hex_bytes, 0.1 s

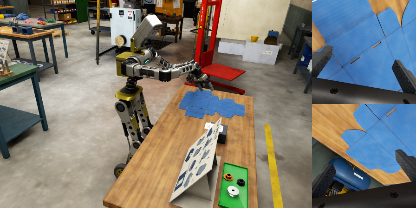R 424 705 1604, 56 82 -11, -47 42 78, 110. L 428 788 1888, 44 88 -16, 42 -36 -83, 110. Base. Camera 887, 2 47 88, 100 -4 0

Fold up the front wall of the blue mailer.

7D087689480F7BE94C000800800800800800800000800800800
